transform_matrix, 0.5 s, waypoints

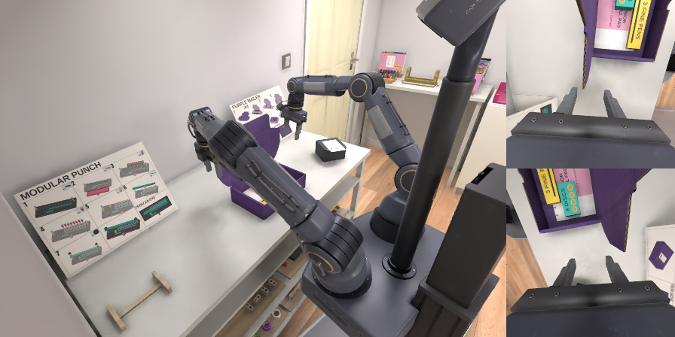R 625 -206 1016, 4 11 -99, 100 7 4, 57. L 599 221 1018, 6 -10 -99, -99 -16 -5, 50. Base. Camera -223 629 1594, 69 -49 -54, -61 -79 -6
right matrix: -0.070 0.997 0.038 0.625 0.992 0.065 0.106 -0.206 0.103 0.045 -0.994 1.016; gripper: 0.057
left matrix: 0.153 -0.986 0.061 0.599 -0.983 -0.159 -0.095 0.221 0.103 -0.046 -0.994 1.018; gripper: 0.050
base: 0.000 0.000 0.000

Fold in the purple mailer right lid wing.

right matrix: -0.160 0.987 0.029 0.667 0.982 0.157 0.106 -0.198 0.100 0.045 -0.994 1.018; gripper: 0.051
left matrix: 0.153 -0.986 0.061 0.600 -0.983 -0.159 -0.095 0.221 0.104 -0.045 -0.994 1.018
